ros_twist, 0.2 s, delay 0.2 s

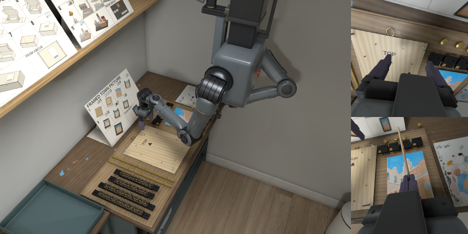R 236 -136 111, 75 0 -66, 0 -100 0, 5. L 463 92 103, 0 0 -100, 0 -100 0, 94. Base. Camera -240 1229 1370, 30 -67 -68, -90 -43 2

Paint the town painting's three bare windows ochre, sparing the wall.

right_twist: {linear: {x: -0.001, y: 0.002, z: 0.000}, angular: {x: 0.00, y: 0.00, z: 0.00}}
right_gripper: {position: 0.000}
left_twist: {linear: {x: 0.000, y: 0.000, z: 0.000}, angular: {x: 0.00, y: 0.00, z: 0.00}}
left_gripper: {position: 0.094}
cmd_vel: {linear: {x: 0.000, y: 0.000}, angular: {z: 0.00}}
